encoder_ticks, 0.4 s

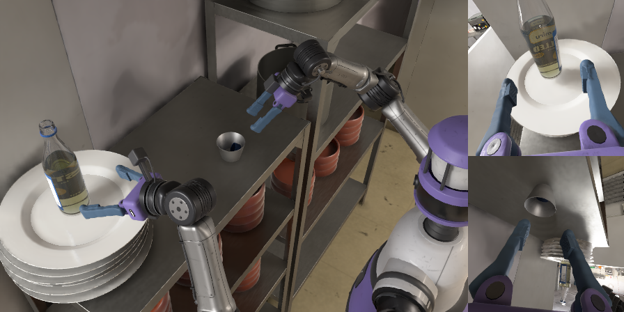R joints 119 14 -67 71 -86 91 -157, 538 -8 1440, 47 40 -79, -64 76 0, 50. L joints 107 48 -48 78 -128 84 23, 620 429 1529, 93 11 -34, 12 -99 0, 100. Torso joints 315. Camera 63 825 2258, 39 -59 -71, -84 -54 0
3399,2212,1284,2855,1067,3083,266,50,3269,2590,1503,2931,595,3003,2304,100,315

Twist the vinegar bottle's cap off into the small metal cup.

done
